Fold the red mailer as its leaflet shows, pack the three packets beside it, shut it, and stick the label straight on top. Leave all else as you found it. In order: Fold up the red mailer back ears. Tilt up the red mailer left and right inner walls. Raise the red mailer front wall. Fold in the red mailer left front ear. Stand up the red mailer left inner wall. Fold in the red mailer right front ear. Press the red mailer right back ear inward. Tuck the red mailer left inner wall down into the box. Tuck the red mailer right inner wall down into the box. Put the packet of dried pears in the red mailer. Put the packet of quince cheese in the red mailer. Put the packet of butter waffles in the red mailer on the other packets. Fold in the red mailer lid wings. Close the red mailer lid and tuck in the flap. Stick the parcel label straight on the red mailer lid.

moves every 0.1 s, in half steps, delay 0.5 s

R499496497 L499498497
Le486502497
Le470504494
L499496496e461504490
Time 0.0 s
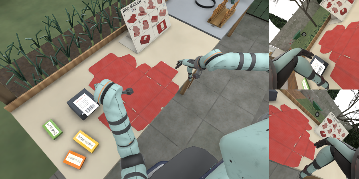C557 R570666381500600500445500583080t513490603i518589604m503590605e656611345 L475651335500600500555500417081t513510603i518411604m503410605e506663272

Le467502492
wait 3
B501497502
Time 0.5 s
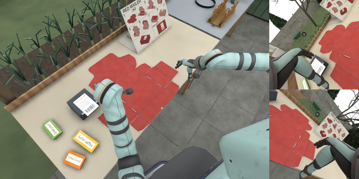C557 R570666381500600500445500583080t513490603i518589604m503590605e655611345 L475651335500600500556500417081t513510603i518411604m503410605e501664271

B504489506
B507479511
R505502504 B510469516
B514460521
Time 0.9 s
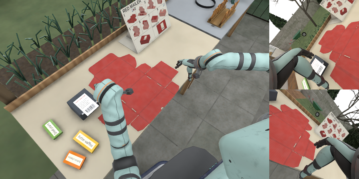C557 R570666381500600500445500583080t513490603i518589604m503590605e655611345 L475651335500600500555500417081t513510603i518411604m503410605e499664270

B517452525
B519446528
B520442530
B521440531
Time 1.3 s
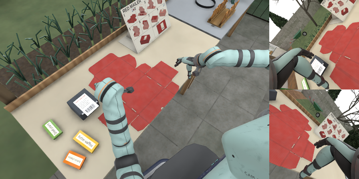C557 R570665387500600500442500581080t513490603i518589604m503590605e658611355 L477651338500600500558500419081t513510603i518411604m503410605e504664275

B522440532
B521441532
B520444529
B518449526
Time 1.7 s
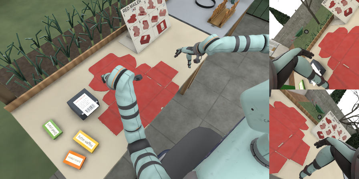C557 R573666408500600500435500576080t513490603i518589604m503590605e662611382 L484651351500600500565500424081t513510603i518411604m503410605e515664290

B515456523
B512464519
B509473514
B506483509
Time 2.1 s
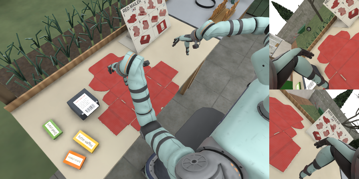C557 R573666431500600500428500570080t513490603i518589604m503590605e664611413 L490651365500600500572500430081t513510603i518411604m503410605e527664307

hold
hold
hold
hold
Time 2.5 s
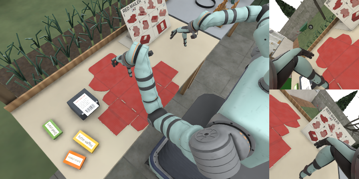C557 R572666445500600499424500565080t513490603i518589604m503590605e664611432 L493651374500600500576500435081t513510603i518411604m503410605e534664318

hold
hold
hold
hold
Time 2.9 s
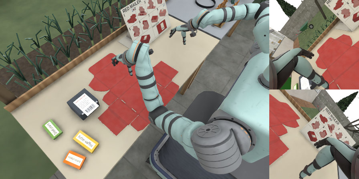C557 R572665445500600500424500565080t513490603i518589604m503590605e664611434 L493651374500600500576500435081t513510603i518411604m503410605e534664319

hold
R501490496 L501490496e484494491
R501476498e501490498 L502474497e460476474
R501458498502500501500e501478496 L501458498502500501500e439452458
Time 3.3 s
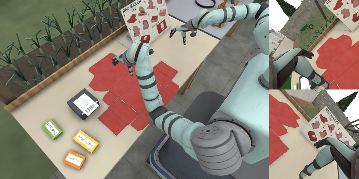C557 R572666446500600500424500565080t513490603i518589604m503590605e664611434 L494651375500600500576500435081t513510603i518411604m503410605e534664320

R501450496e501470496 L501450496e430436450
R501452496e499470494 L502452494e424426445
R501460496e498474496 L501462496e434426448
R500476497498500499500e497482498 L497478498500500497500e464446464
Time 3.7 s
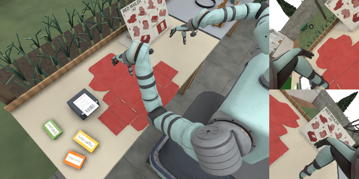C557 R572663446500600500424500565080t513490603i518589604m503590605e664610434 L494649375500600500576500435081t513510603i518411604m503410605e530661318

Re496496499
hold
L500500497
hold
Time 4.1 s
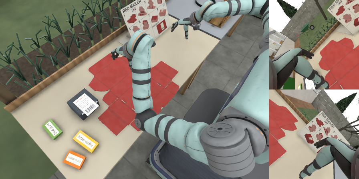C557 R572653446499600500424499565080t513490603i518589604m503590605e665602433 L494639375499600500576501435081t513510603i518411604m503410605e516646307

L501496496
hold
Li499500500m500508500
Li497500500m500529494
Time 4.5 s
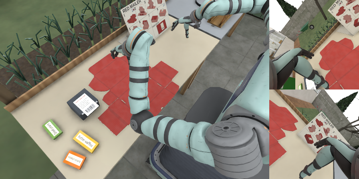C557 R572653446500600499424500565080t513490603i518589604m503590605e664602433 L493638375500600500576500435081t513510603i518411604m503410605e515644305

Li496500500m501546476
Li496500500m502542464
R500496497 Lm503523467
hold
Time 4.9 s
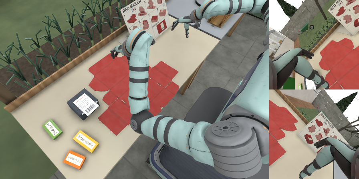C557 R572653446500600500424500565080t513490603i518589604m503590605e664602433 L493638375500600500576500435081t513510603i518411604m503412605e515644305

Lm500502493
Lm500501495
hold
Ri499500500m500492500 Lm500500498
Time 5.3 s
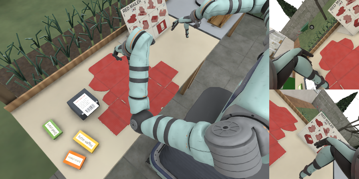C557 R572653446500600500424500565080t513490603i518589604m503590605e664602433 L493638375500600500576500435061t513510603i513412604m505462572e515644305

Ri497500500m500471494
Ri496500500m501454476
Ri496500500m502458464
Rm503477467
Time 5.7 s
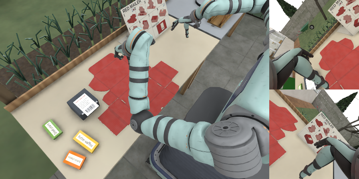C557 R572653446500600500424500565080t513490603i518589604m503590605e664602433 L493638375500600500576500435060t513511603i513412604m505464563e515644305

hold
Rm500498493
Rm500499495
R501500491500496500500t500503501i500496501 L503502492500504500500t500496501i500504501
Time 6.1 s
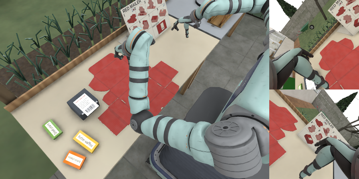C557 R572653446500600500424500565064t513490603i514589604m504544584e664602433 L493638375500600500576500435060t513511603i513412604m505464563e515644305

R499514474502484501500t500508501i500491498 L507520476502518501500t500492501i500509498
R496528458500472503500t500511497i500488492 L512538462503530500500t500489497i500512492
R495530452500466503500t500512492i500490489 L511544457503534500500t500488491i500510489
R497530453500466503500t500511488i500493488 L511544457503534500500t500488487i500507488
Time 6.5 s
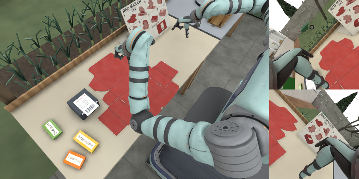C557 R572653446500600500423500564060t513490603i513587604m505537564e664602433 L493638375500600500576500435060t513510603i513413604m505464563e515644305

R497532453500466503500i500497494 L513544458503534500500t500491496i500502500m500500499
R495532455500466503500t500504493i500498496 L513544458503534500500t500501499i500499499m500500499
R495532455499466502500t500503499i500497499 L512544459503534500500t500499496i500501497m500499500
R497532453498468503500t500499500i500500499 L512544459503536500500t500495499i501508497m500500499
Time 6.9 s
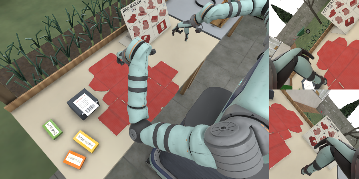C557 R571658439499600500413499550041t513501602i513573599m505536562e666604432 L495646369499600501563501422041t513498601i513427599m505464563e513650293

R497532453499468504500t500500499 L513544458503536500500t501484498i502516497m500500497
R497532453500466503500 L513544458503534500500t499502499i499499499m500500501
R498534454500466503500 L513544458503534500500t499505498i499495499
R497532456500468503500 L512546459503534500500t499507497i499491499m500500502e527512453
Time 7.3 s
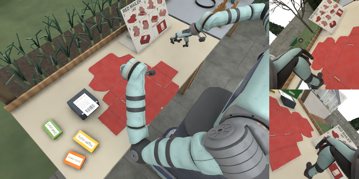C557 R570666429497600499403497525031t513509592i513569592m505536562e666609431 L498656360500600504540503408034t513492595i513429594m505463562e515656277

R495530455499468502500 L512546459503534500500t500503498e526510460
R497532453499466502500 L514544461503536500500e521506461
R497534453500466503500 L512544459502534501500e517504463
R495532455500466503500 L513544458502534501500e516502467
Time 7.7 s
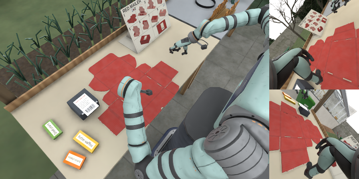C557 R569674419495600498400495500031t513509591i513570591m505536562e665614430 L501667351501600506514506401027t513488593i513434592m505463562e520659264

R497530456500466503500 L513544458503534500500e514500471
R498530454500468503500 L514544461503534500500e513498475
R495532455500468503500 L514546461502536501500e511498478
R495532455499466502500 L512544459502536501500e508498481
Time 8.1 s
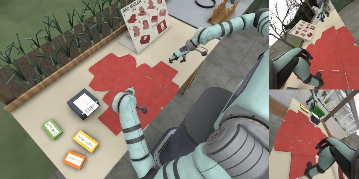C557 R568682409494600497404493474031t513509591i513570591m505536562e662619430 L504677342502600507487508401032t513491591i513430591m505463562e525661254

R497532456499466502500 L512544459503534500500e506500485
R498528462500470503500 L511538464502530501500e505500489
R499514477500484503500 L507520480500516500500
hold
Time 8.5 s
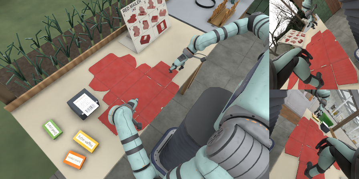C557 R567691398493600495415491448031t513509591i513570591m505536562e656624429 L507689332504600509458510410032t513491591i513430591m505463562e529661248

hold
R501496498
hold
hold
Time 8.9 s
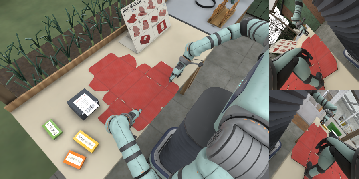C557 R566696392492599493425490434031t513509591i513570591m505536562e651629428 L509696327506599509444511418032t513491591i513430591m505463562e530661245

L501496498
hold
L501496498
hold
hold
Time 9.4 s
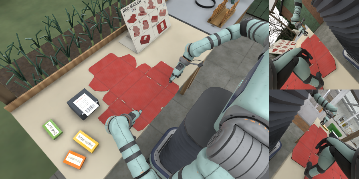C557 R566696392492599493425490434031t513509591i513570591m505536562e651629428 L509696327506599509444511418032t513491591i513430591m505463562e530661245

R501530498 L503530502
R502558497 L505560503500502503500
R502548497 L503550502
R501526498 L502528501
R501516498 L503516500500500500500
R501512498 L503510500
L501506498
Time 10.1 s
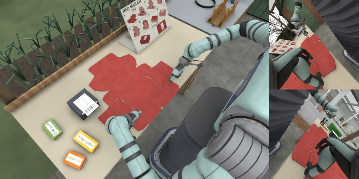C557 R566703391492599493425489434031t513509591i513570591m505536562e651633426 L509703327506599509443510418032t513491591i513430591m505463562e533663247

hold
hold
R495500494 L505502503
R491498489 L511500508
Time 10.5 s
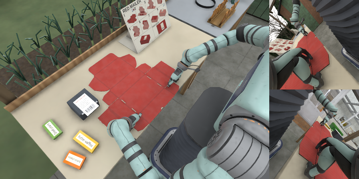C557 R566707391492599493425489434031t513509591i513570591m505536562e650636425 L509707328506599509443510418032t513491591i513430591m505463562e534664248

R491498489 L510500510
R495498489 L510500507
R502498494t500501500 L514500505
R507498497 L518502506
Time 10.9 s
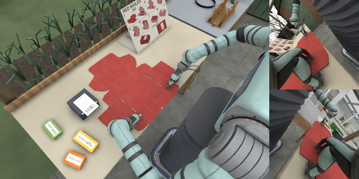C557 R566707391492599494425490434031t513509591i513570591m505536562e649636425 L509707327505600508443510418031t512491591i513430591m505463562e534664248

R516498502500498500500t501503500 L527502507501498498500e523510502
R522498504 L535502506t502496500
R526500504499498502500 L540502506501496498500
R526500504499496502500t501504499 L539502508t503495499
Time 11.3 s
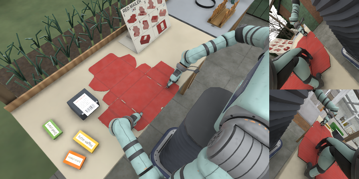C557 R565707390492600494425490434033t512507591i513570591m505536562e649636425 L511707329505600508443509418034t512493591i513430591m505463562e534664249

R519500501 L530502507
R510500500 L521502505
L514502505t502495499
R501498496t502504499 Lt502495499
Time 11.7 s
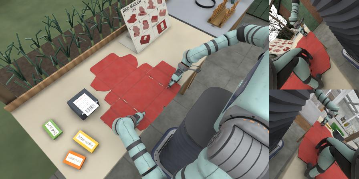C557 R570707391492600494426490433033t512508591i513570591m505536562e652634425 L517707330505600508444509417034t511493591i513430591m505463562e539666248

Lt502494499
hold
L508500503
R504496501t501504498 L502498497
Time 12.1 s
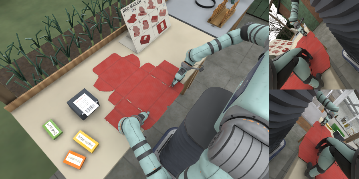C557 R573707393493600494427490432032t512508591i513570591m505536562e655633425 L520707330504600508445509417033t512493591i513430591m505463562e541666248

R506492509 L495494494
R490476520 L478478506
R468464534 L461464524t500499499
R447474546t500497501 L445474542t499503500e453492548
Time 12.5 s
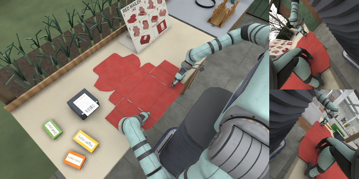C557 R573707393493600494427490432032t513509591i513570591m505536562e655633426 L520707330505600508445509417032t513491591i513430591m505463562e541666248

R434490554t499496501 L432490554502498501500t499504501e455494566
R428498559 L428496559e453488572
R427500561502500501500 L430500560e451482575
R428500559 L430502560e453478579
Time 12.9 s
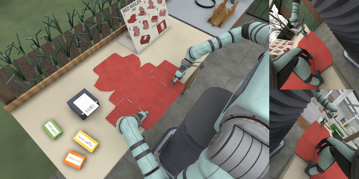C557 R571703398492599493427490432027t514513590i513570591m505536562e654631427 L515703332505599509445510417028t514487590i513430591m505463562e535665249

R430502560 L428502559500500503500e455472583
R428502559 L428502559e456462589
R429504557503502502500 L429502557502500504500
R446508545505502503500 L446506545
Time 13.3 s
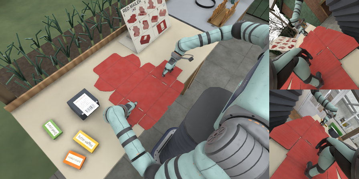C557 R553703412492599493427489432031t513509591i513570591m505536562e640633427 L498703347506599509445511417032t513491591i513430591m505463562e525662265

R467512528506500505500 L465512529503498507500
R486514512 L485512514
R499512502506500502500 L499510502503500507500
R502506497 L502506497
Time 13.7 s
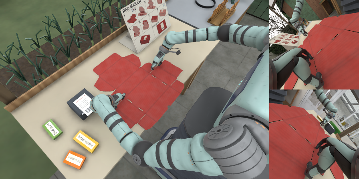C557 R538704424492599493427489432031t513509591i513570591m505536562e621636423 L483704359505599510445511417032t513491591i513430591m505463562e515654284

hold
hold
Rt501500500 Lt500501500
L503502500
